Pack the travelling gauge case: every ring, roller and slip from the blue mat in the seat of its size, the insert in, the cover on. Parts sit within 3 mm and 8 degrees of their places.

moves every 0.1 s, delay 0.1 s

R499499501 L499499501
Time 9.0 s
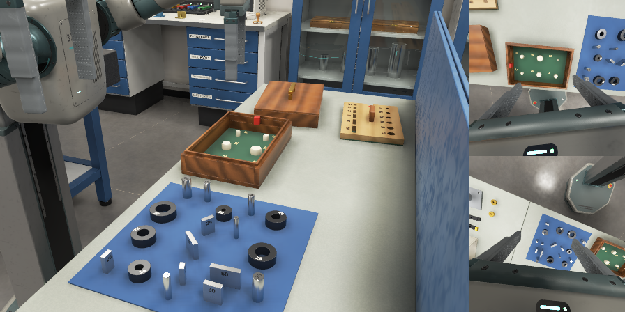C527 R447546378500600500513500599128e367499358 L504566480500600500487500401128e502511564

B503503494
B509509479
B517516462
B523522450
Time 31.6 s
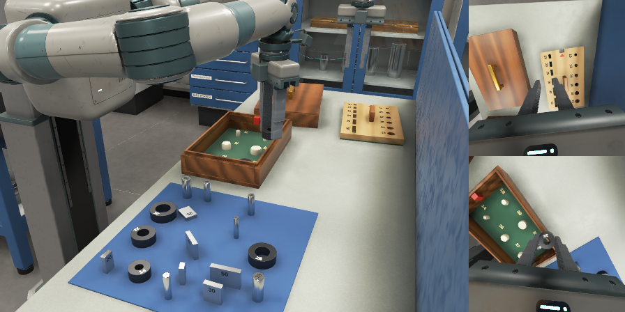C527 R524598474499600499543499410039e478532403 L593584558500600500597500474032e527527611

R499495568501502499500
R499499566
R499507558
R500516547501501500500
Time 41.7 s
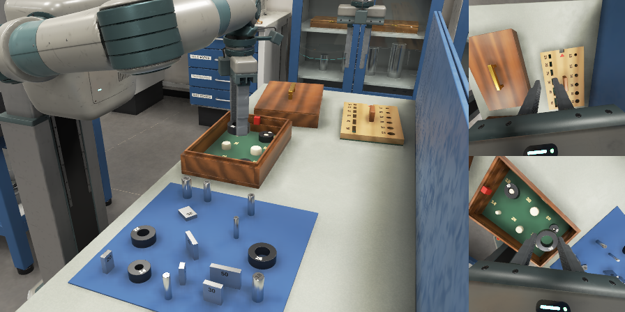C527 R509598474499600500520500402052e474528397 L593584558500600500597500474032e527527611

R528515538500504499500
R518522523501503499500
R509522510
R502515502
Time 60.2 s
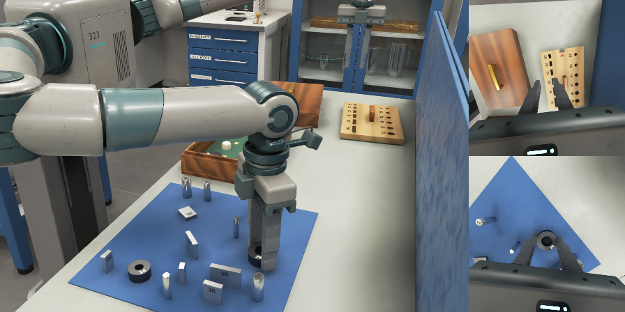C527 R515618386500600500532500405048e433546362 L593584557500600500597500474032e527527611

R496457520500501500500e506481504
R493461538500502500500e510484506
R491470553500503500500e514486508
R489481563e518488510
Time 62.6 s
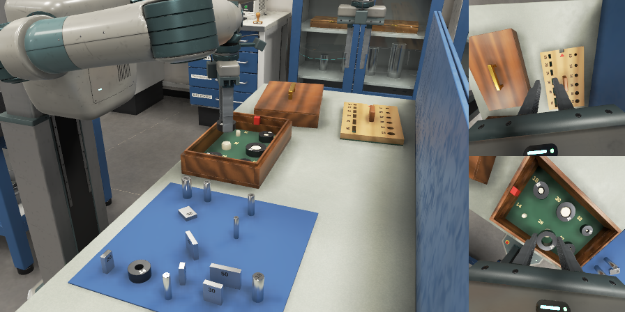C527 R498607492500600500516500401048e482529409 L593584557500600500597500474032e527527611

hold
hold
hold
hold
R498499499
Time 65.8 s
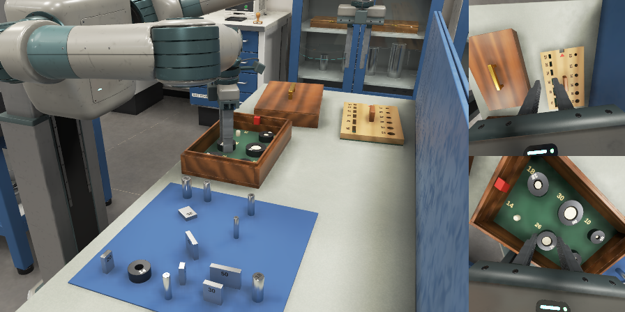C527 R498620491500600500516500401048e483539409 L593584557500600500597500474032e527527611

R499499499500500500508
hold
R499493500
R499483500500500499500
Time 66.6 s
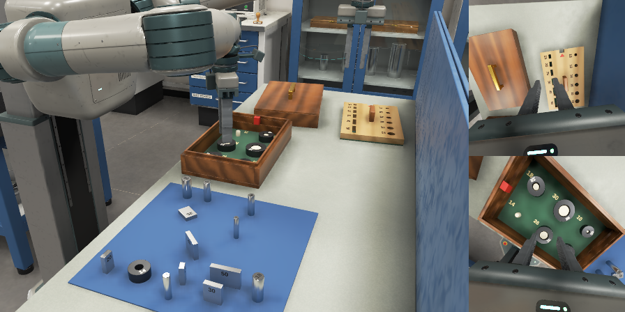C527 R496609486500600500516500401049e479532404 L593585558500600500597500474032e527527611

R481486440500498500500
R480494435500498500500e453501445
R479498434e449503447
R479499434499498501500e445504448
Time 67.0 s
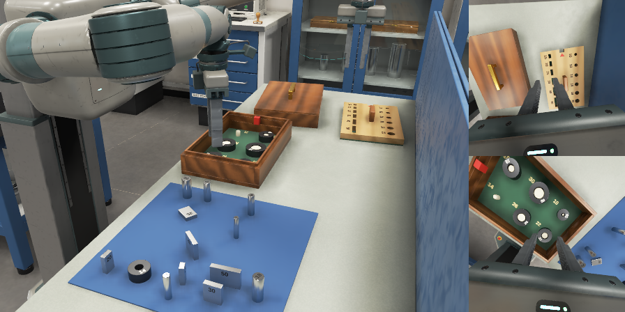C527 R490606465501600500518500402049e463531384 L593584557500600500597500474032e527527611

R479499435499498501500
R479499435500498500500
R480500434500498500500
R480500434500498500500
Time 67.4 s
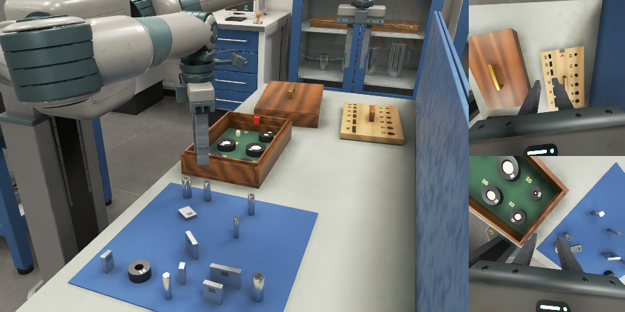C527 R483606439501600501521501402049e441534367 L593584557500600500597500474032e527527611

R480500434499498501500e435509469
R480500435499498500500
R480499435499498500500
R479500434499498500500
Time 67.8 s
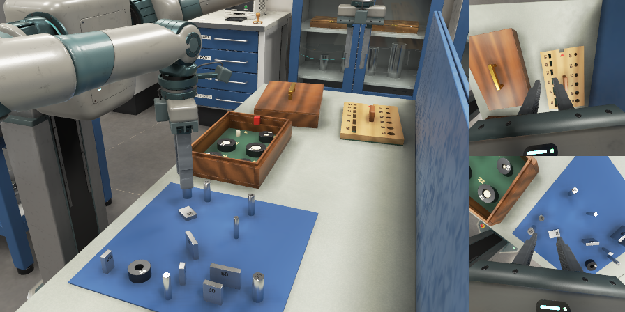C527 R477606419500600501523501403049e418538357 L593584557500600500597500474032e527527611

R479500434499498500500
R479500434499498500500
R480501435499498500500e449510495
R480503436e454508498
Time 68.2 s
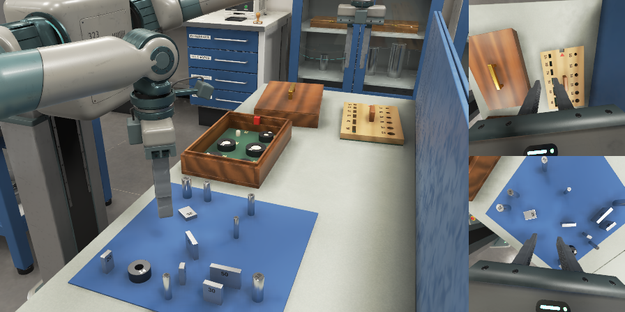C527 R470606396501600501526501403049e396543353 L593584557500600500597500474032e527527611

R482510442499498500500e460509499
R485518451e468510500
R489524466
R494525481
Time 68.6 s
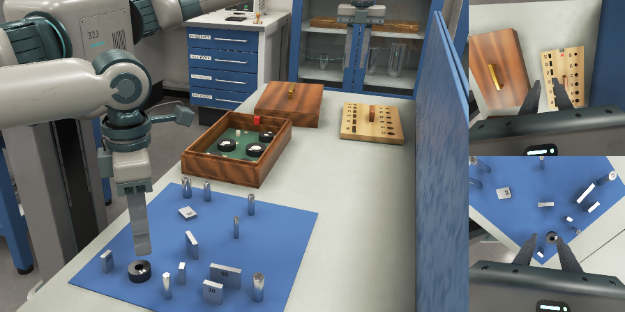C527 R465612378500600501528501404049e383546353 L593584557500600500597500474032e527527611

R497519493
R499510498
hold
hold
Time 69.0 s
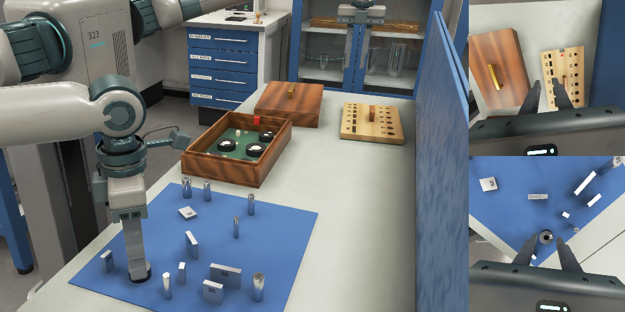C527 R464617375500600500528500404049e382547353 L593584557500600500597500474032e527527611

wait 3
R500499502
hold
R500499502
hold
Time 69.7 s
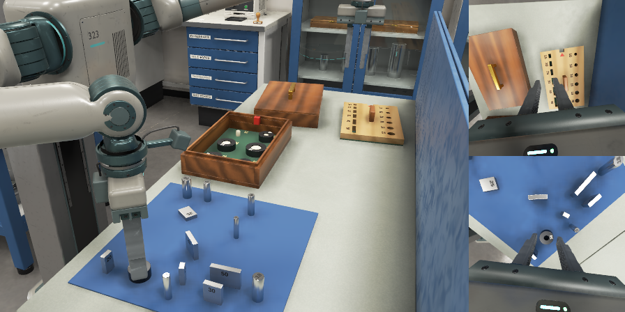C527 R465617376500600500527500404049e382547353 L593584557500600500597500474032e527527611

hold
R499500501
R499506501
R499512501
R499514501
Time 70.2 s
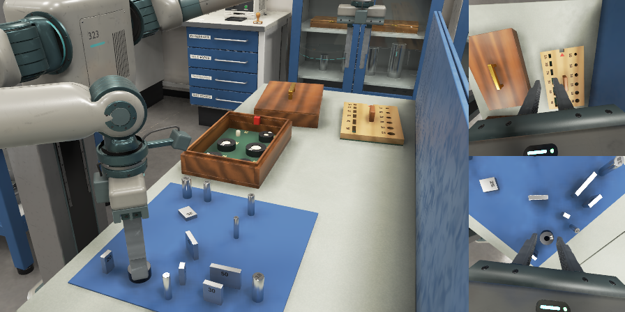C527 R465618376500600500527500404049e382548353 L593584557500600500597500474032e527527611

R499512501
R499508501
hold
hold
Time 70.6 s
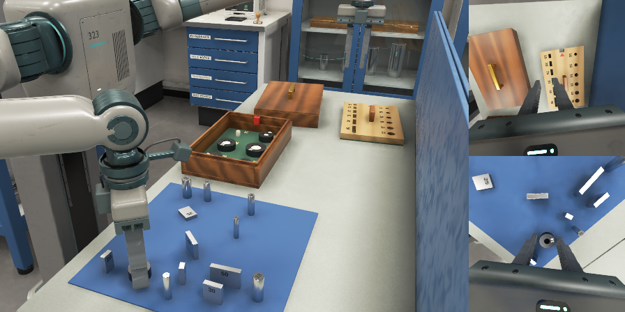C527 R464622376500600500528500404049e382549353 L593584557500600500597500474032e527527611

R500499501500500500460
R500499501500500500460
R500499501500500500466
hold
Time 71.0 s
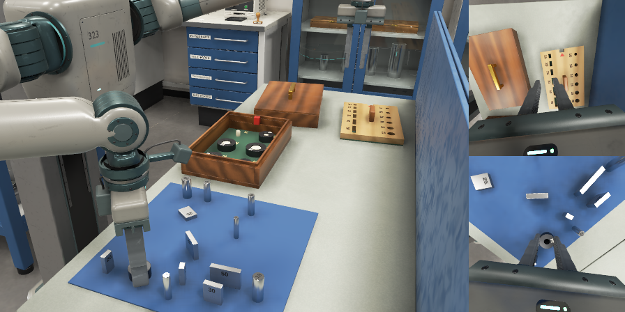C527 R464623376500600500527500404034e382549353 L593584557500600500597500474032e527527611

R499497501
R499488501
R500477503
R503468514500499500500
R508465529
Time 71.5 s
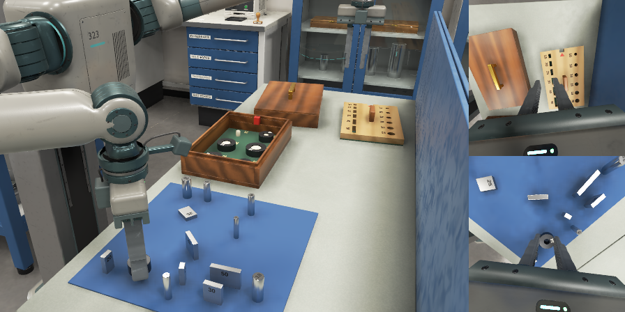C527 R465615378501600500528500404034e383548353 L593584557500600500597500474032e527527611

R513470544e534485500
R516478555
R518485561
R518489564
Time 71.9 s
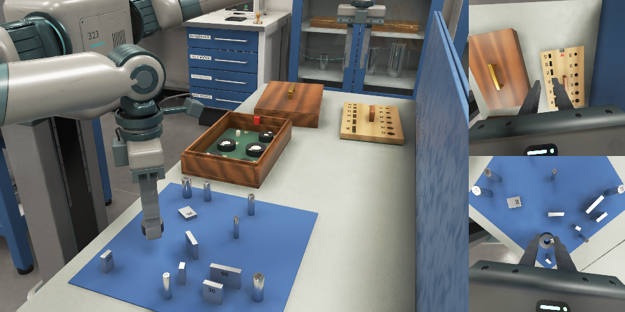C527 R470608394500600499528499404034e396543353 L593584557500600500597500474032e527527611

R518491565501499500500
R518492565e561486512
R518492564e564485517
R518492564500499500500e566484521
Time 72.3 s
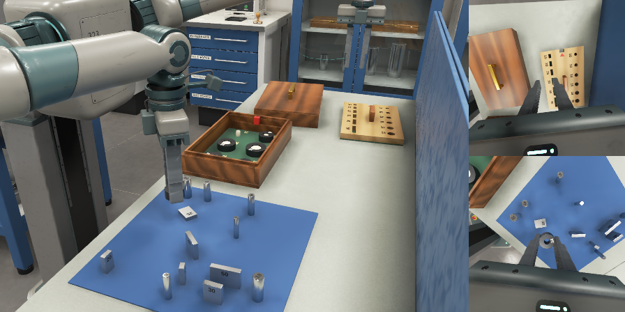C527 R477606417500600500529500404034e417538357 L593584557500600500597500474032e527527611

R518493564e567487525
R518493564e566488529
R518493565501499500500e564487533
R518492565e562487537
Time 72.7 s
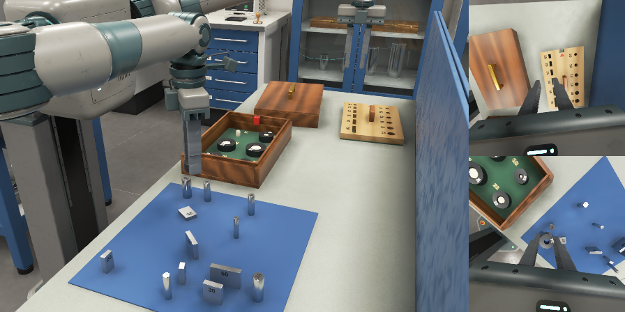C527 R483604439500600499530499405034e440533367 L593584557500600500597500474032e527527611

R518492564e560488542
R518492564e557489545
R518492564501499499500e554490549
R518492563e550490551
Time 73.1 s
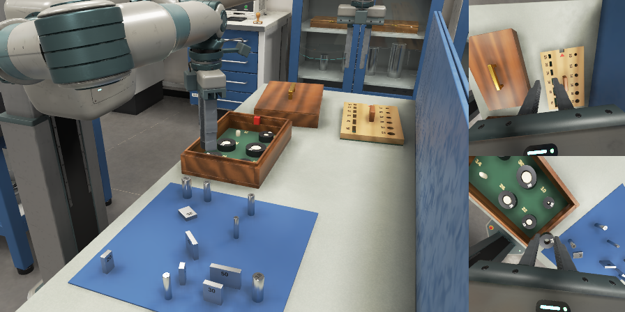C527 R490601461500600499531500405034e460528383 L593584557500600500597500474032e527527611

R518492563
R518492563501499500500
R518493564
R518493564
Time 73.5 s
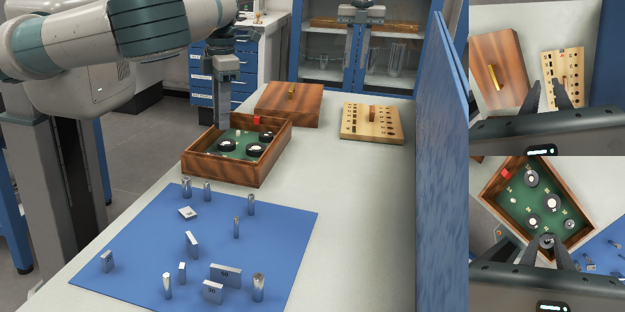C527 R497599484499600500532500405034e476525402 L593584557500600500597500474032e527527611

R518496563500499499500
R517499561
R515508553
R512516543
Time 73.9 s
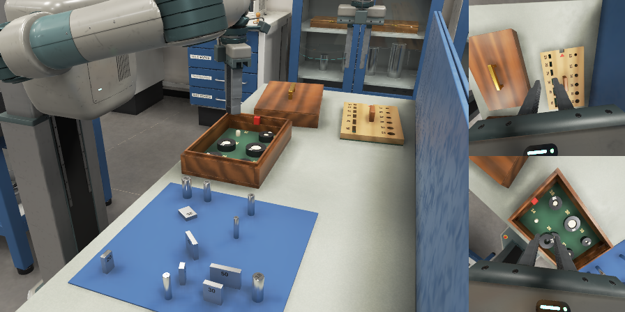C527 R504600507499600499532499405034e487525423 L593584558500600500597500474032e527527611

R507522526e512513525
R503522512
R500514503
hold
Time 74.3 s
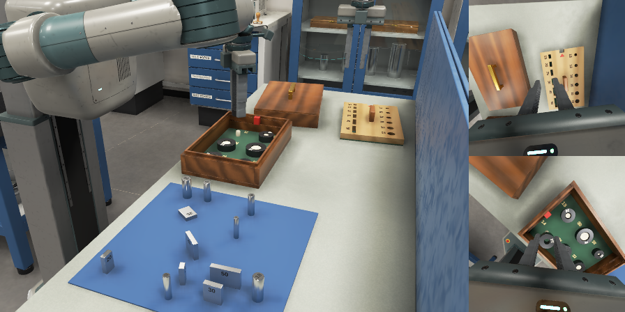C527 R505606512500600500532500405034e490528430 L593584557500600500597500474032e527527611

hold
hold
R499499499
hold
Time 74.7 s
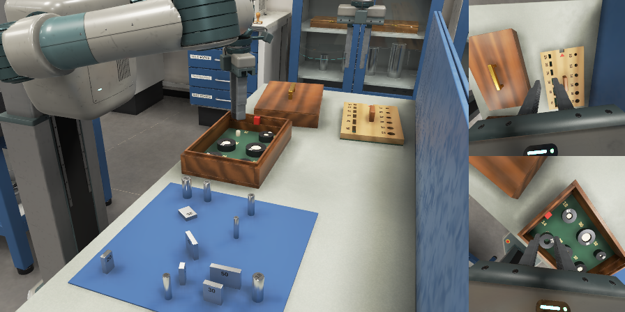C527 R505607512500600500532500405034e490529430 L593584558500600500597500474032e527527611

R499499498
R498499497
hold
hold
hold
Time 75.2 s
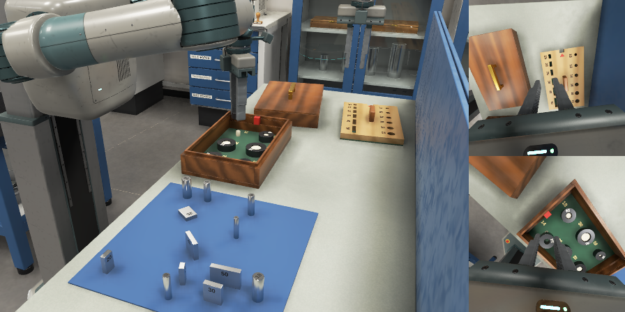C527 R505607512500600500532500405034e490529429 L593584557500600500597500474032e527527611

R499506500
R499513500
R499520500
R499522499
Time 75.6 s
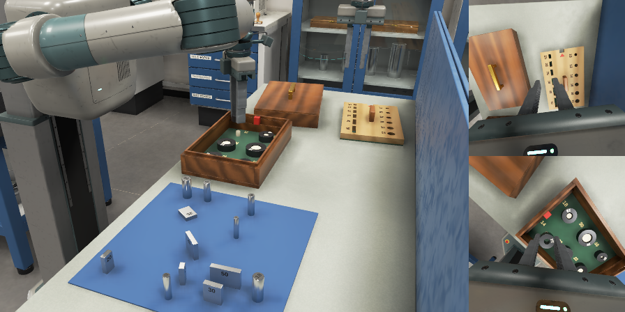C527 R505611512500600500532500405034e491531429 L593584557500600500597500474032e527527611

R498521499
R498518499
R498514500
R499512500
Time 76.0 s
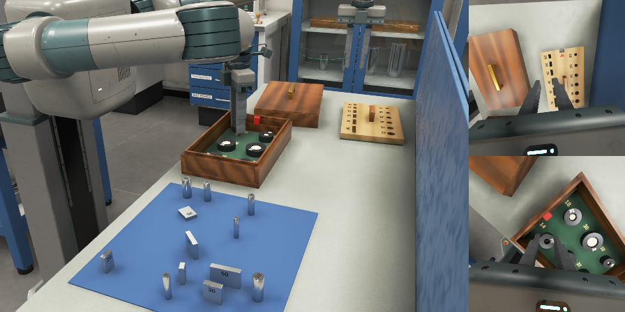C527 R505618512500600500532500405034e491536429 L593584557500600500597500474032e527527611

R499508499
R499505499
R499502499
R499501499
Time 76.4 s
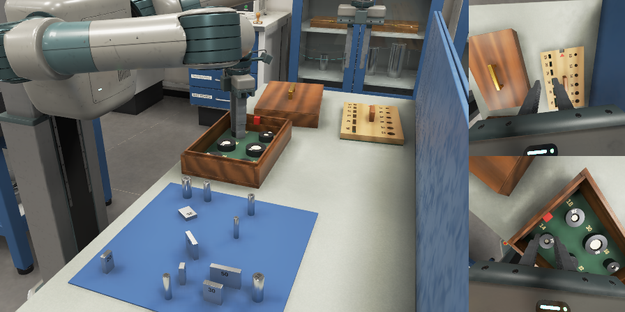C527 R505620512500600500532500405034e492538429 L593584557500600500597500474032e527527611

hold
hold
R499500499500500500510
hold
hold
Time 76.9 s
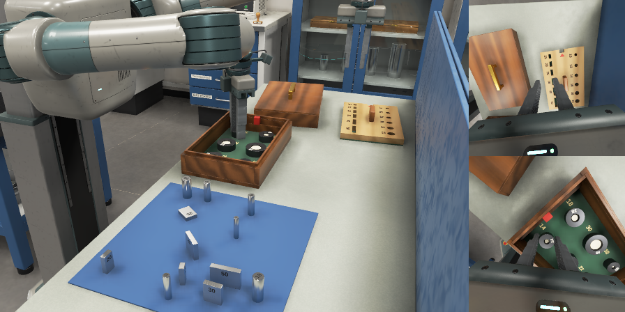C527 R505621511500600500532500405044e492538429 L593584557500600500597500474032e527527611

hold
R499494500
R498484500
R499471497
R498461490
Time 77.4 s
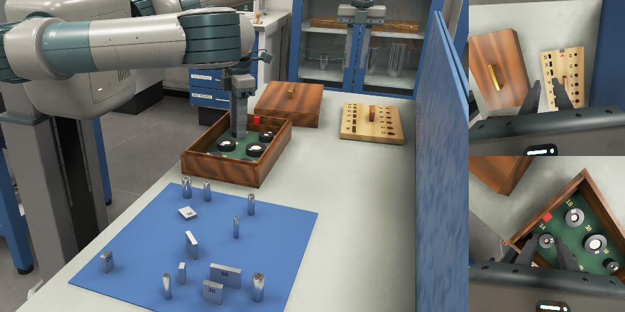C527 R505616511500600500532500405044e491535429 L593584557500600500597500474032e527527611

R498460476500500500478 L501501496
R498467460 L505506489
R498478445 L511512480
R498487437 L516518472
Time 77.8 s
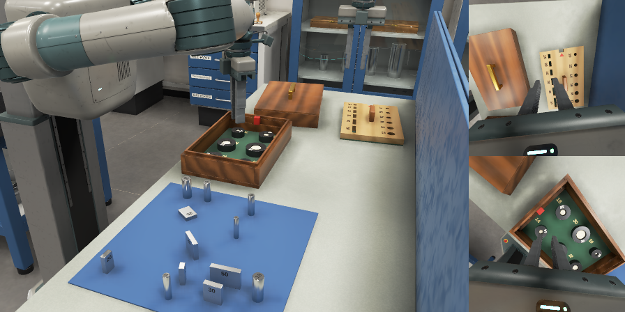C527 R505605503500600500532500405022e486528417 L595586556500600500597500474032e529528608

R498492435e470498445 L520524468
R497495435e468500448 L522530465
R497496435e465502448 L520533469
R497497435e463505450 L515535475
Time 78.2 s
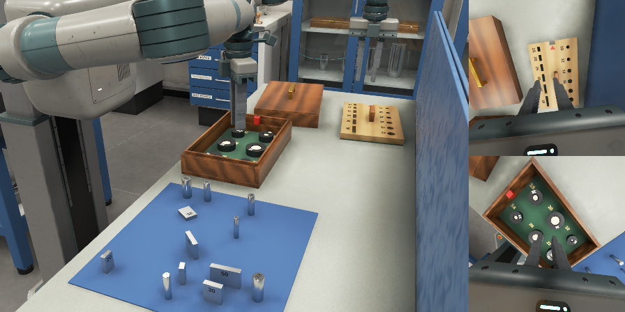C527 R505603477500600500532500405022e474528398 L603596543499600500597501474032e534533593

R497496435 L509532484
R497496435 L504527492
R497496435 L501518497
R497496435
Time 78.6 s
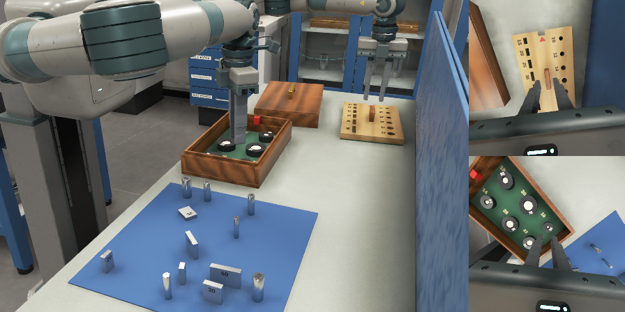C527 R505602454500600500532500405022e460530382 L606607539500600500597500474032e535538588

R498497435 L499503500
R498497435e459506469
R498497435e460504473
R498496435
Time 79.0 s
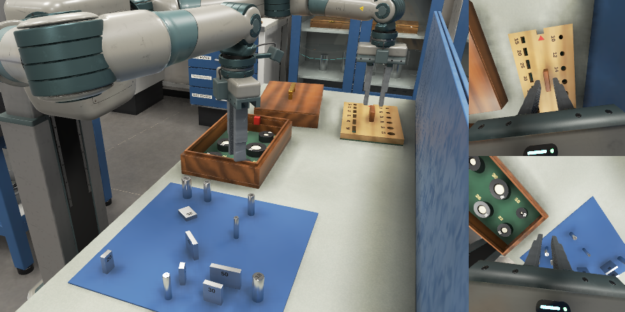C527 R504601434500600500532500405022e445532370 L606608539500600500597500474032e535539589

R498498436
R498501436
R498508441
R498516451
